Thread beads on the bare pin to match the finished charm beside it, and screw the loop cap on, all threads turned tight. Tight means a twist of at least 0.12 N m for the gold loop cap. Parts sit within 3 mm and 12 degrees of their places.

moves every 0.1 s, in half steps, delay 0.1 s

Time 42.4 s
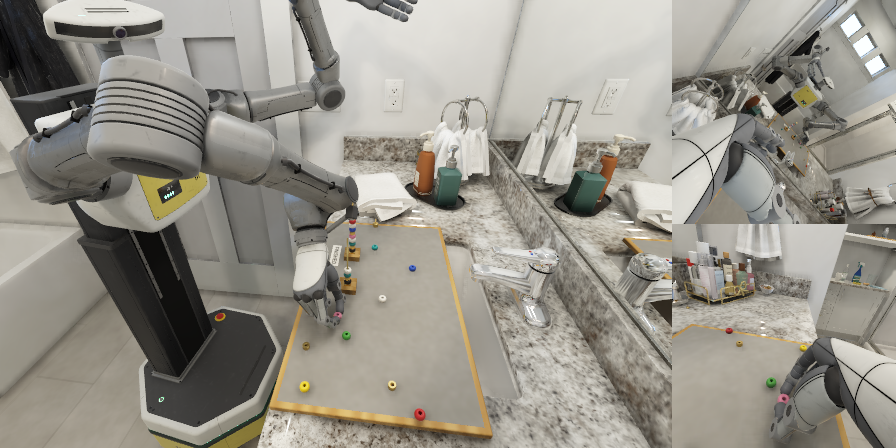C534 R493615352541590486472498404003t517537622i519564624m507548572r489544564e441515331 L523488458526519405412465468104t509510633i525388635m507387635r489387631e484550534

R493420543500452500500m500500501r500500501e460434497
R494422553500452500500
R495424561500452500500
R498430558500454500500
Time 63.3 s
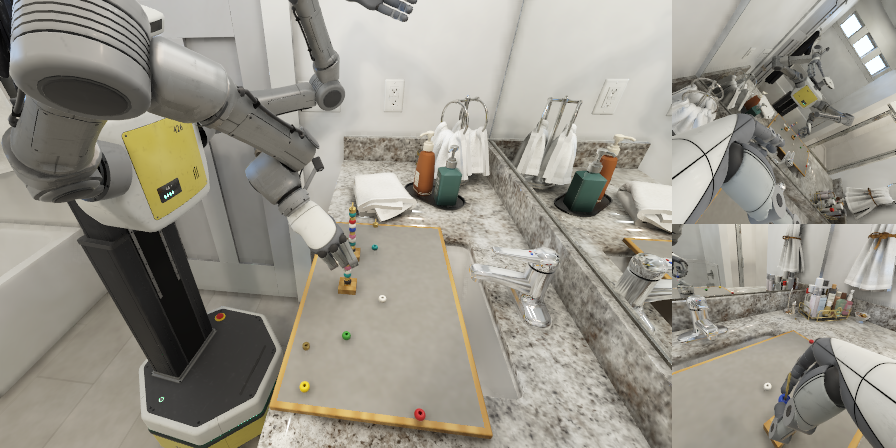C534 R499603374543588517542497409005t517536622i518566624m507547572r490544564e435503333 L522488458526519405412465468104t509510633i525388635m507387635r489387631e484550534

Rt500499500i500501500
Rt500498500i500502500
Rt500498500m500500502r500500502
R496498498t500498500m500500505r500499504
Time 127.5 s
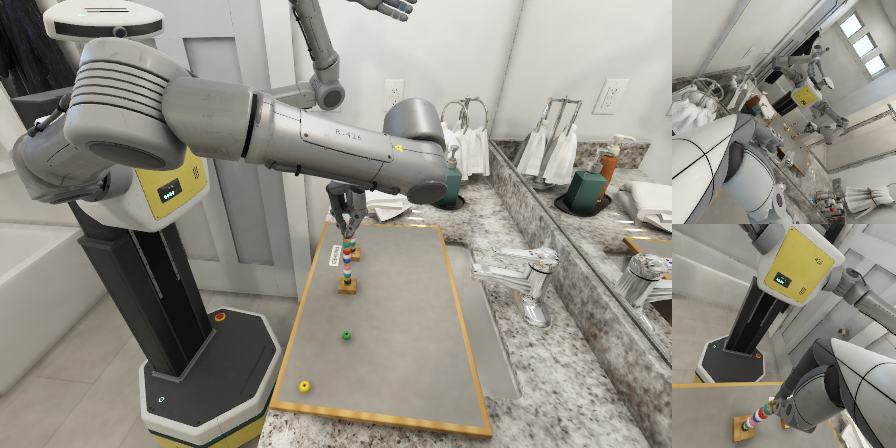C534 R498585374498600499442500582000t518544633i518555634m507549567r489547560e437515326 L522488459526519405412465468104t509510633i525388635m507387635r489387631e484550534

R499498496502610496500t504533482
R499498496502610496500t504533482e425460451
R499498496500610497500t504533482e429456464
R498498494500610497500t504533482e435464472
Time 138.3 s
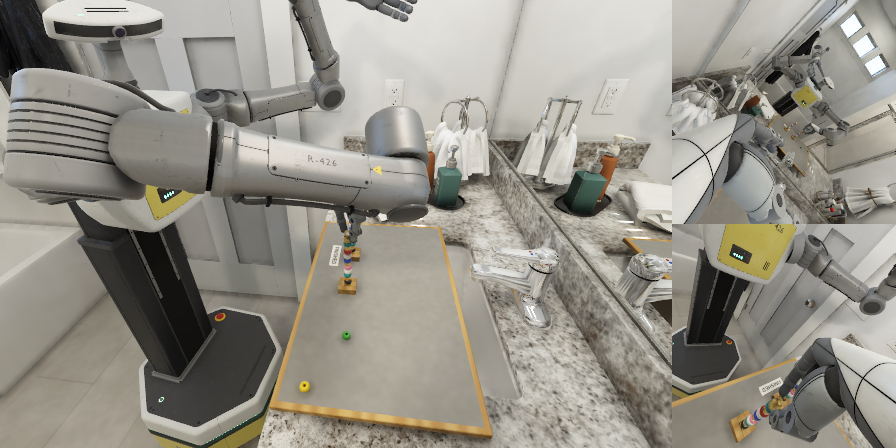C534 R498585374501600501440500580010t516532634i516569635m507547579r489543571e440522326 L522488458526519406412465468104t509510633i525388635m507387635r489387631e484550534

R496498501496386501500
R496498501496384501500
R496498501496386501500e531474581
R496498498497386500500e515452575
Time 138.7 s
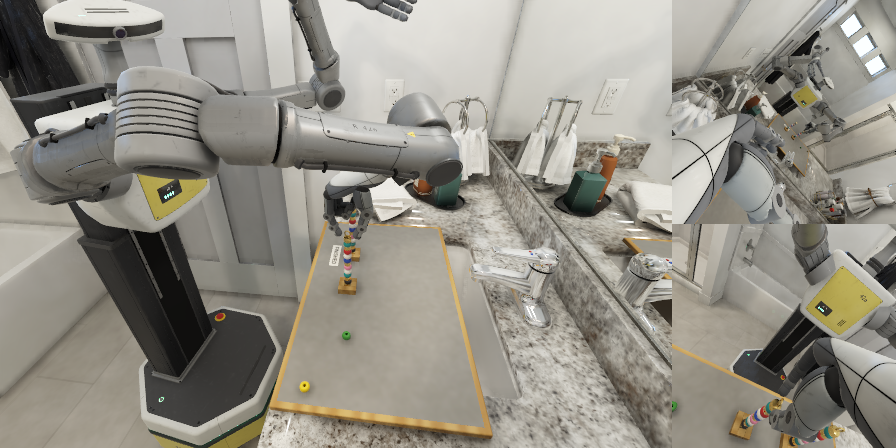C534 R498585374501600501401501510010t516532634i516569635m507547579r489543571e449521341 L522488458526519405412465468104t509510633i525388635m507387635r489387631e484550534

R496496498497386500500e501438568
R496496498497386500500
R496496495496386498500e483448526
R498498494497384497500
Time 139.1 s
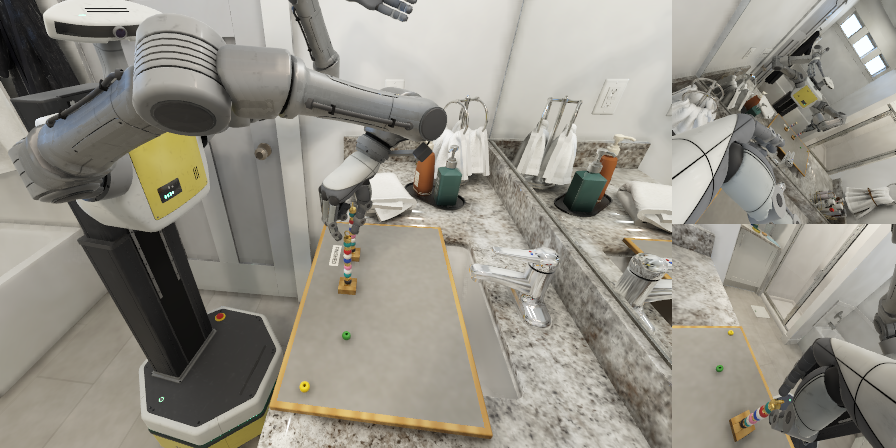C534 R498585374500600501424501435010t516532634i516569635m507547579r489543571e447509350 L522488459526519405412465468104t509510633i525388635m507387635r489387631e484550534

R498496494499384498500
R499496496499386498500
R499496498499386498500
R499496498499386498500
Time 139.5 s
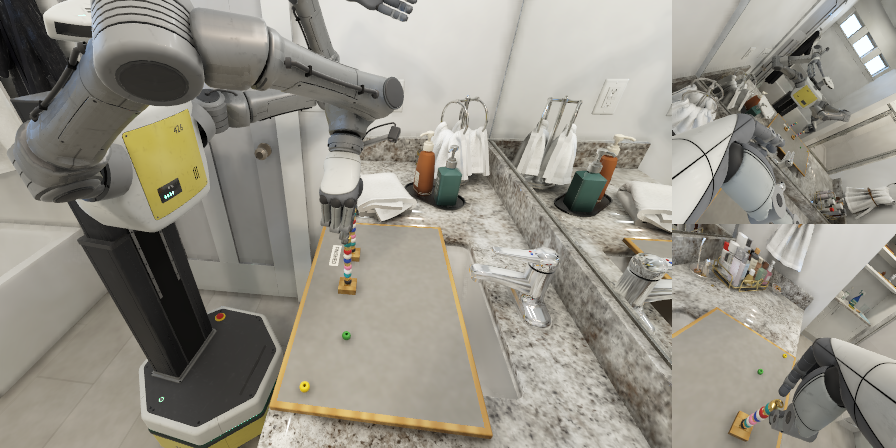C534 R498585373500600501496501400010t516532634i516569635m507547579r489543571e439500344 L522488458526519405412465468104t509510633i525388635m507387635r489387631e484550534

R497498497499386498500
R499498498502386499500
R499498498502386499500
R497498497502388499500e437524407
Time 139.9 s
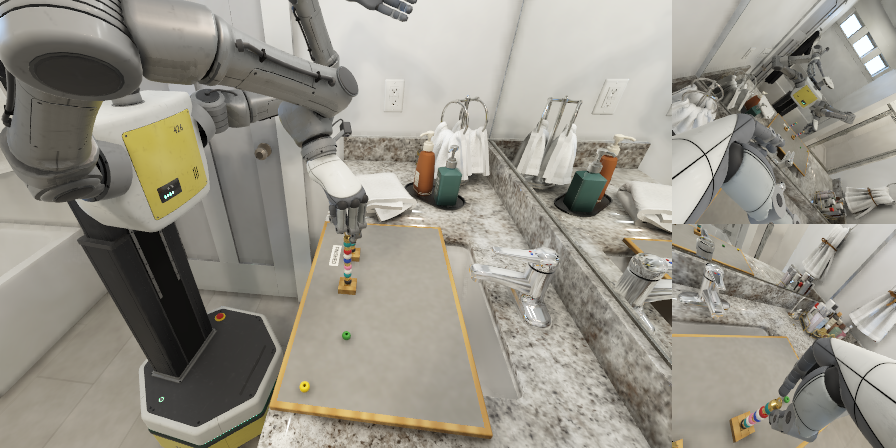C534 R498585373499600500571501430010t516532634i516569635m507547579r489543571e427500327 L522488459526519405412465468104t509510633i525388635m507387635r489387631e484550534

R499498498502390499500
R497498500503392500500i500499500
R499498498504404499500t501503500i501496500
R500498497506422498500t501504500i501495500
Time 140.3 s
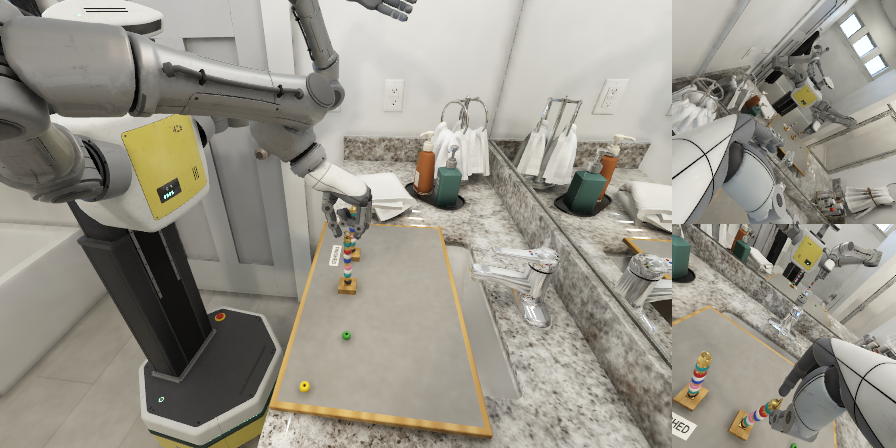C534 R498585373498600499600502501010t516532634i516569636m507547579r489543571e416509310 L522488458526519405412465468104t509510633i525388635m507387635r489387631e484550534

R502498499503452497500t501504500i501495500e486536469
R500498500503480497500t500504500i500495500
Rt500503500i500495500
Rt500503500i500495500
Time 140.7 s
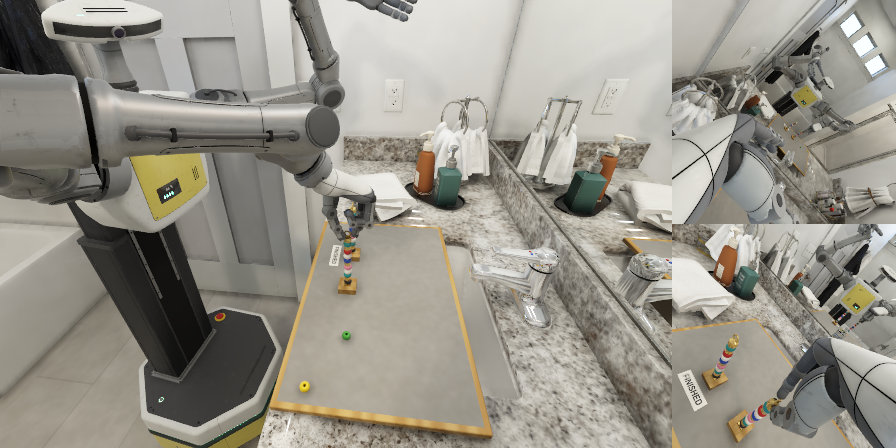C534 R499585373500600500595500530001t516537634i517562636m507547580r489543571e414513306 L522488458526519405412465468104t509510633i525388635m507387635r489387631e484550534

Rt501504500i501494500
R497498500501502502500t500502500i500497500
R497498500501506502500t501508497i502490496r500500499
R496498501500510500500t502518493i504481491m500500497r500500497
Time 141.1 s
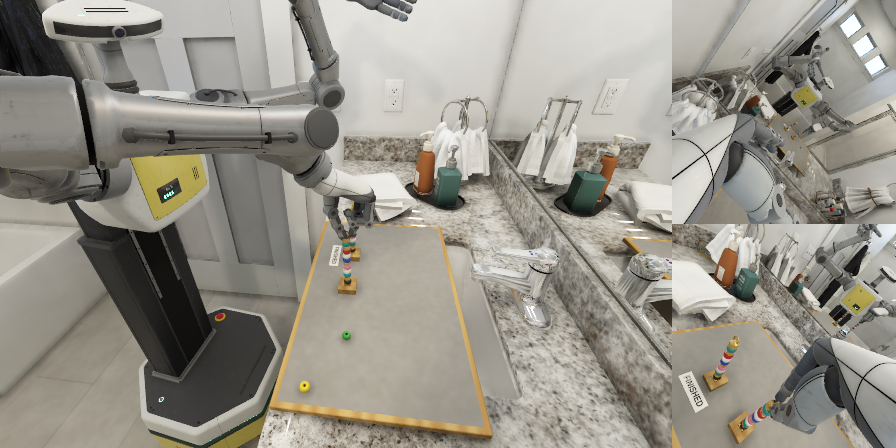C534 R498585373500600501596500529000t517539634i518557636m507547580r489543571e414513306 L522488458526519405412465468104t509510633i525388635m507387635r489387631e484550534

R496498501500512500500t503528487i505476486
R496496501500520500500t503527488m500500497r500500497
R497498500498538501500t502518493i499486493m500500497r500500497
R497498500498560501500t502515495i501487495m500500497r500500497
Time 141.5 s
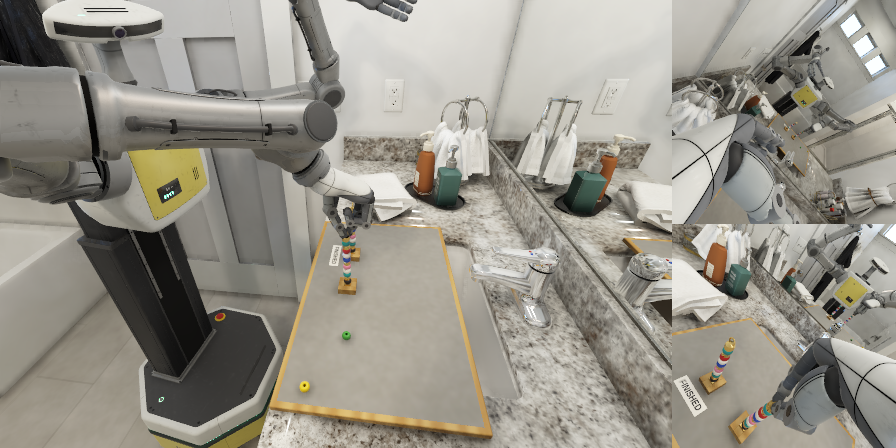C534 R498585373500600501599500517000t517542633i519554634m507548576r489543568e415509309 L522488458526519405412465468104t509510633i525388635m507387635r489387631e484550534

R496498501498586501500t502518493i503484493m500500497r500500497e542450567
R496498501498606501500t503522491i504480490m500500497r500501497
R496498501497614500500t503526488i504476487m500500497r500501497e569458599
R496496501497616500500t504529486i505473485m500500497r500501497
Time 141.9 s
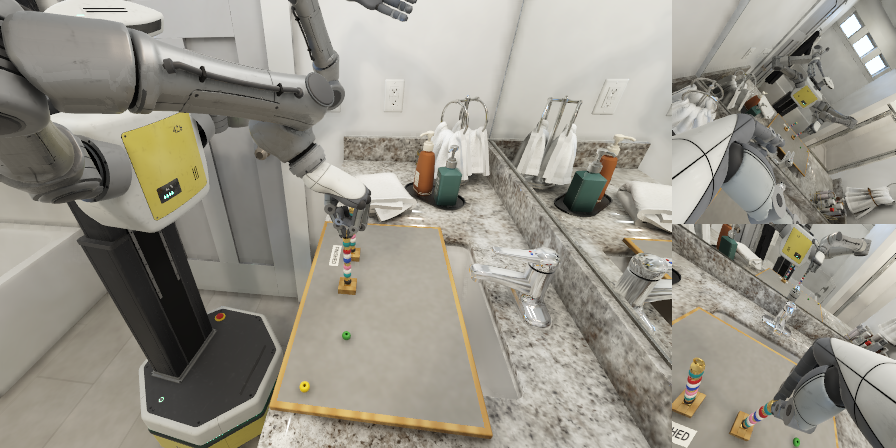C534 R498585373500600502589501455000t517543633i519554635m507548572r489544564e425500324 L522488458526519406412465468104t509510633i525388635m507387635r489387631e484550534

R496496501498616501500t504532483i506470482m500500497r500501498
R496498501500616503500t505534482i507468480m500501497e568504592
R494500502498616504500t505534482r500502499
R494498502500616503500t505534482
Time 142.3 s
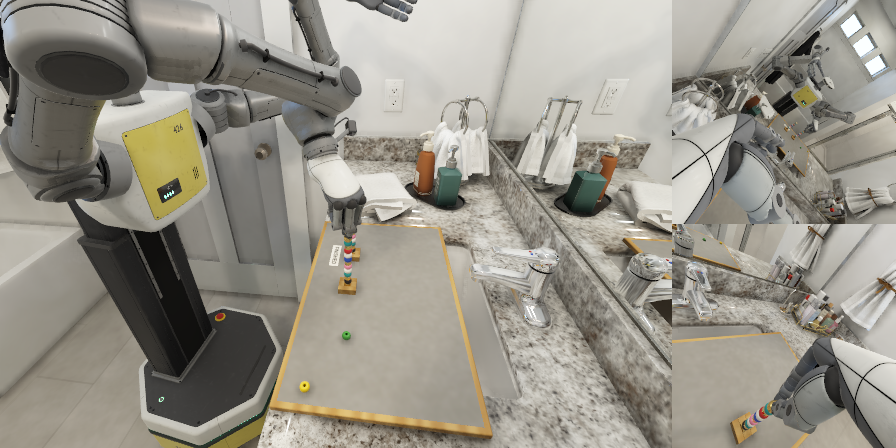C534 R498585373501600501527501404000t517543633i518553634m507548568r489545561e437499342 L522488458526519405412465468104t509510633i525388635m507387635r489387631e484550534

R495498504500616503500t505534482
R496500501501614502500t505534482
R497500503501614502500t505534482e540550524
R497500503503614500500t505534482
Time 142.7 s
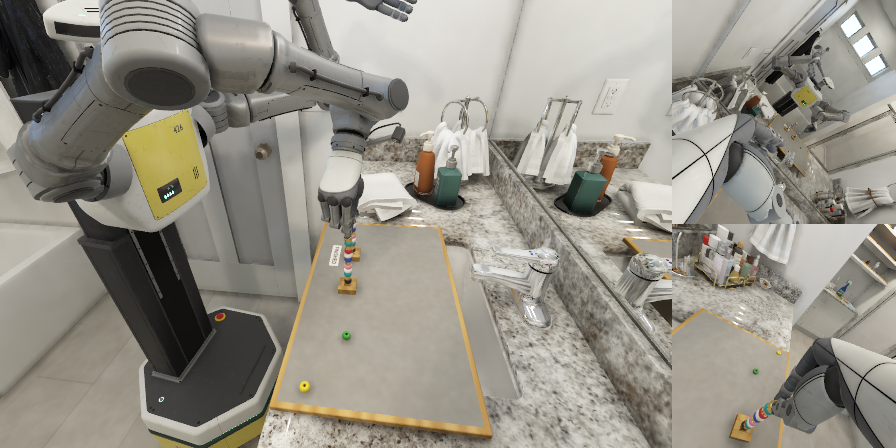C534 R497585373501600499447500415000t517543633i518553634m507549568r489547560e446508349 L522488459526519405412465468104t509510633i525388635m507387635r489387631e484550534

R497500503503612500500t505534482
R498498501503606500500t505534482
R500498500503598500500t505534481e503538473
R499500498503592497500t505534481
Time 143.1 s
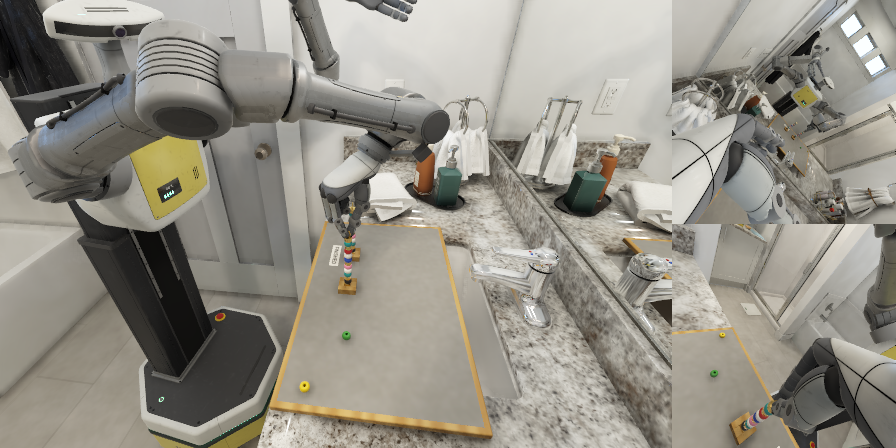C534 R497585374500600498403499477000t517543633i518553634m507549568r489547560e449516346 L522488458526519405412465468104t509510633i525388635m507387635r489387631e484550534

R497498500503584497500t505534482
R499498498503576497500t505534482
R499498498503568497500t505534482
R500498500503562497500t505534482e481502463
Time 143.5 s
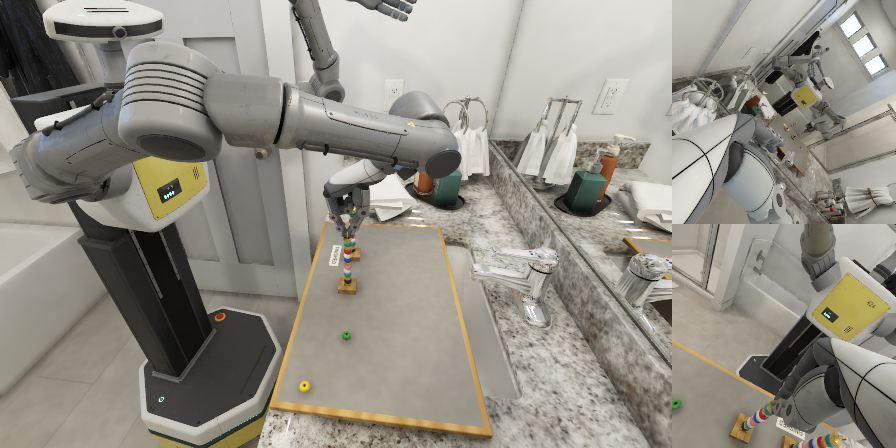C534 R497585374499600498406500535000t517543633i518554634m507549568r489547560e446519337 L522488459526519405412465468104t509510633i525388635m507387635r489387631e484550534

R500498500503554497500t505534482
R499498498502546496500t505534482
R499498498502538496500t505534481
R500498497500528497500t505534481
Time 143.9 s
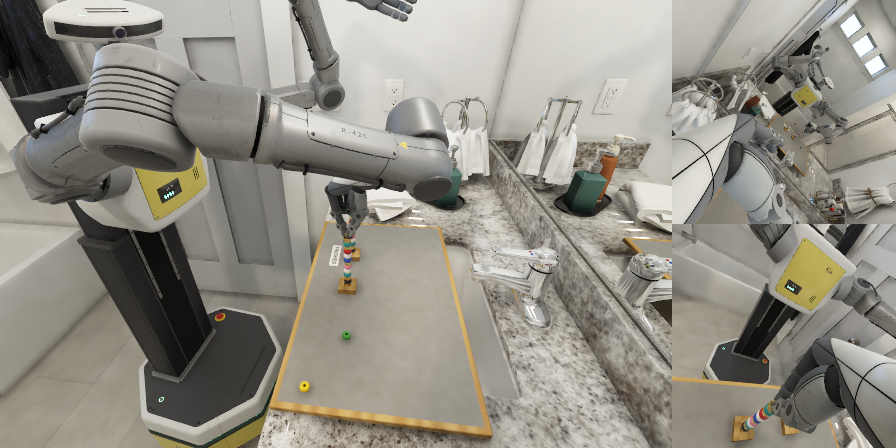C534 R498585374499600499425500566000t517543633i518554634m507549568r489547560e442518331 L522488458526519405412465468104t509510633i525388635m507387635r489387631e484550534

R500498497500516497500t505534481
Rt505534482
Rt505534482
Rt505534482
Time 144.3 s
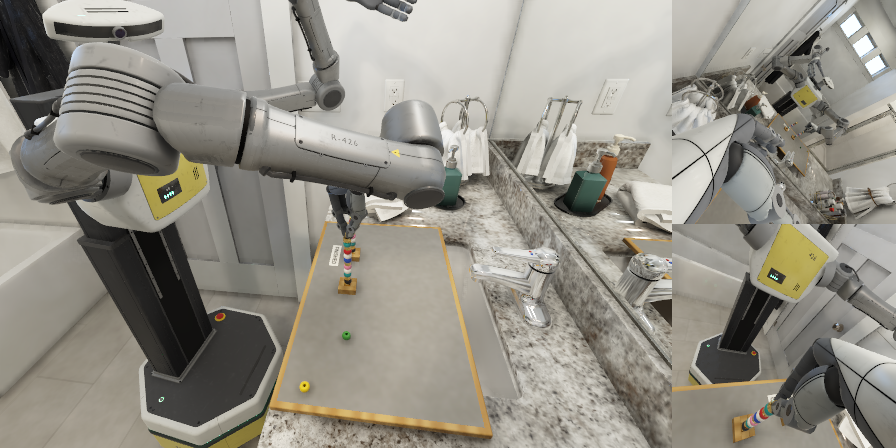C534 R498585374499600499432500573000t517543633i518554635m507549568r489547560e441518329 L522488458526519405412465468104t509510633i525388635m507387635r489387631e484550534

R497498500500504497500t505534481
R499498498500520497500t505534481
R497498497499536498500t505534481
R497498497499544498500t505534481
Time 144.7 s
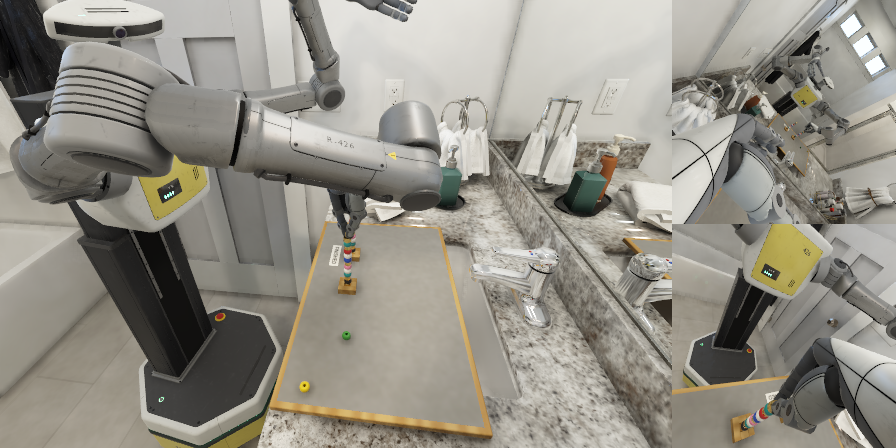C534 R498585374499600500442500582000t517543633i518554635m507549568r489547560e438517327 L522488459526519405412465468104t509510633i525388635m507387635r489387631e484550534

R497498497499538498500t505534481
R499498498500522497500t505534482
Rt505534482
R499498498499502498500t505534481
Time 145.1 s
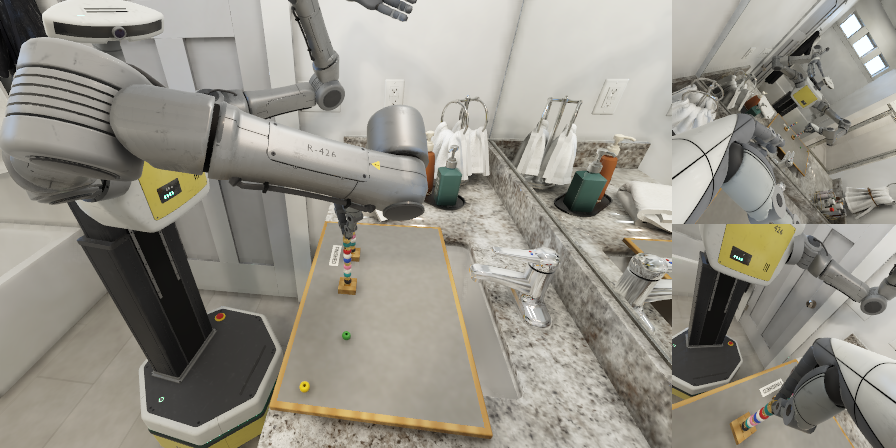C534 R498585374499600500457500590000t517543633i518554635m507549568r489547560e435516323 L522488458526519405412465468104t509510633i525388635m507387635r489387631e484550534

Rt505534481
Rt503523490i504478489
Rt501506498i501495498
Rt500499500i500501500
hold
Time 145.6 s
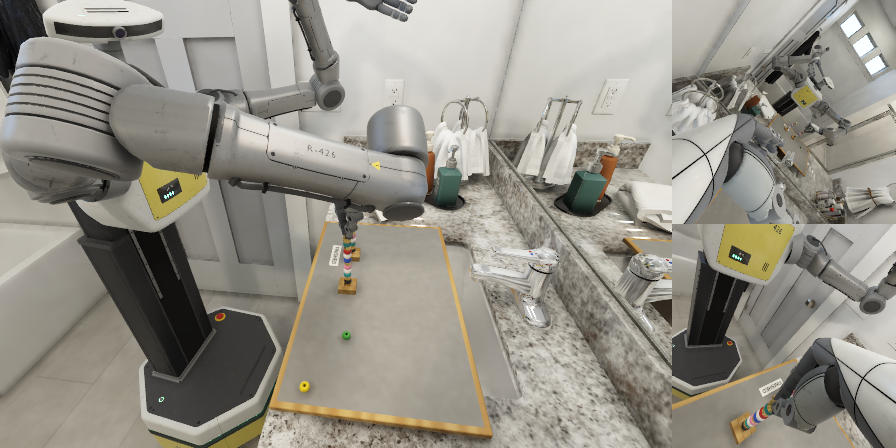C534 R498585374499600500458500591000t517543633i519554635m507549568r489547560e435516323 L522488458526519405412465468104t509510633i525388635m507387635r489387631e484550534

Rt500500499i500501500
Rt500500499
Rt499497500i499503500
Rt499492500i498510499m500499505r500498504
Rt499490501i498514500m500499504r500499506
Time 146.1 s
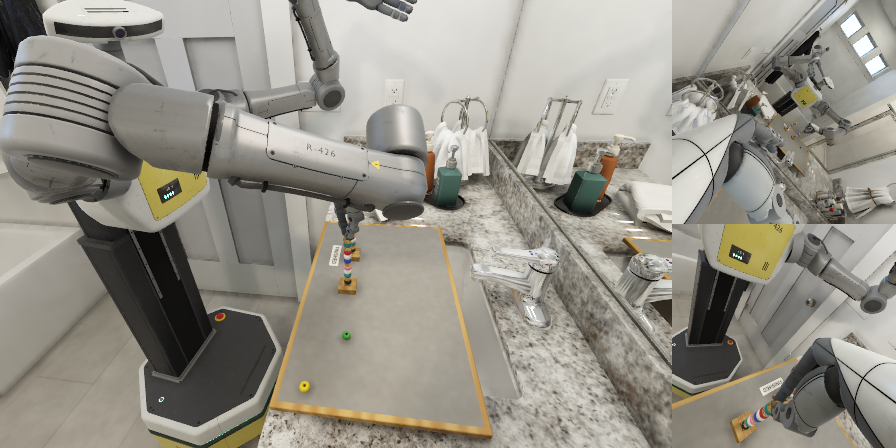C534 R498585374500600499458500591000t517539633i518557635m507549568r489547561e435516323 L522488458526519405412465468104t509510633i525388635m507387635r489387631e484550534

Rt499494501i499510501m500499508r500499506
Rt500499501m499500505r500499506
Rm499501504
Rt500501500i500499500m500500502r500499503
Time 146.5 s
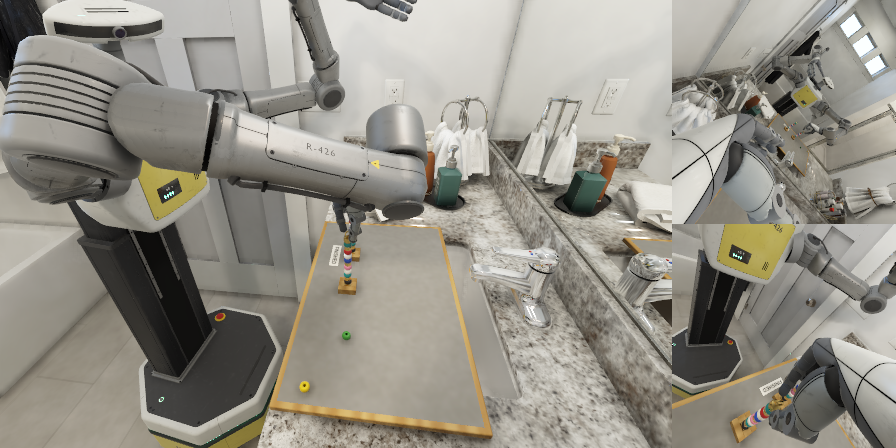C534 R498585374500600499458500591011t515532634i517570636m507547576r489544569e435516323 L522488458526519405412465468104t509510633i525388635m507387635r489387631e484550534

Rm500500502
Rm500500502
Rm500500502r500500501
Rm500500502
R497498500500494500500
R497498500500472500500m500500501e525508526
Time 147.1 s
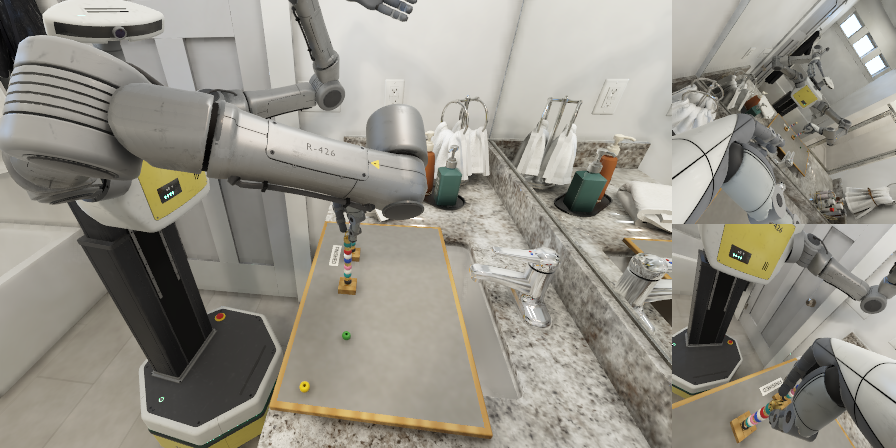C534 R498585374500600499456500590010t516532634i517569636m507547580r489544571e435516323 L522488458526519405412465468104t509510633i525388635m507387635r489387631e484550534

R496500501500448500500
R497500503500422500500
R496500501500404500500
R496498501500396500500e550508578
